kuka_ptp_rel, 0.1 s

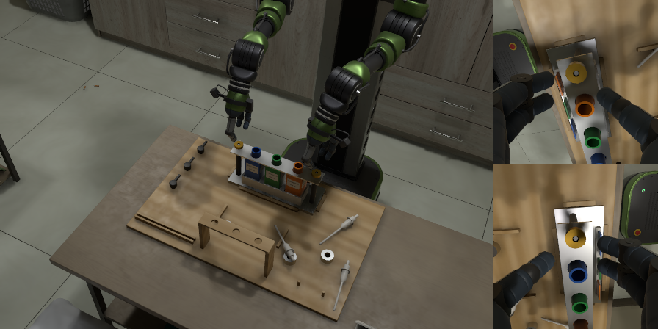R joints -11 15 85 -6 -63 -170, 607 -129 215, -5 -1 -100, -100 -3 5, 40, tips 0 -29 145, 12 28 147, -12 28 146. L joints -10 15 85 6 -62 170, 607 122 215, -4 2 -100, 95 -32 -5, 40, tips 0 29 145, 12 -28 147, -12 -28 146. Torso joints 835. Base. Camera 1626 398 1298, -61 -30 -73, -45 89 1

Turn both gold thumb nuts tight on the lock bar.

R: PTP_REL {A1 -0.05, A2 -0.04, A3 0.10, A4 -0.05, A5 -0.04, A6 0.05}
R: GRIP(39.5)
L: PTP_REL {A1 0.04, A2 -0.06, A3 0.11, A4 0.04, A5 -0.03, A6 -0.03}
